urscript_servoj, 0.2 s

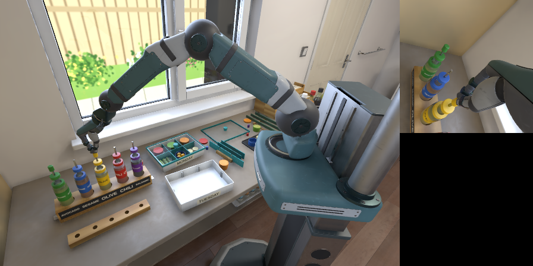R joints 4 49 80 14 0, 754 -28 1043, 0 0 -100, 100 -6 0, 0, tips 15 41 125, 21 50 126, 4 53 125. Torso joints 769. Base. Camera 281 555 1518, 9 -84 -53, -99 -11 2
servoj([0.0621, 0.8611, 1.3915, 0.2392, 0.0014])
rq_move(255)
set_thumb([0.015, 0.041, 0.125])
set_index([0.021, 0.050, 0.126])
set_middle([0.004, 0.053, 0.125])
set_torso([0.769])
set_base([0.000, 0.000, 0.0000])

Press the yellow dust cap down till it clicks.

servoj([0.0620, 0.8824, 1.3831, 0.2306, 0.0014])
rq_move(254)
set_thumb([0.015, 0.049, 0.122])
set_index([0.021, 0.047, 0.123])
set_middle([0.005, 0.049, 0.124])
set_base([0.000, 0.000, 0.0001])
